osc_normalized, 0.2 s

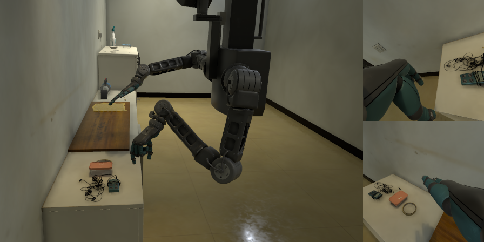R 454 -381 277, -12 42 -90, 96 29 0, 29, tips 55 104 74, 27 144 96, 4 154 102, -18 145 97. L 407 122 176, 0 0 -100, -82 -57 0, 40, tips 15 -9 124, 15 -84 126, 6 -44 74, -10 -40 66. Base. Camera 452 1411 715, -15 -95 -28, -99 15 4

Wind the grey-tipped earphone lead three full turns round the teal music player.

[0.000, 0.000, 0.000, 0.000, 0.000, 0.000, 0.39, 0.000, 0.000, 0.000, 0.000, 0.000, 0.000, 0.000, 0.000, 0.000, 0.000, 0.000, 0.000, 0.003, 0.003, -0.002, 0.000, 0.000, 0.000, 0.17, 0.000, 0.000, 0.000, 0.000, 0.000, 0.000, 0.000, 0.000, 0.000, 0.000, 0.000, 0.000, 0.000, 0.002, 0.001]
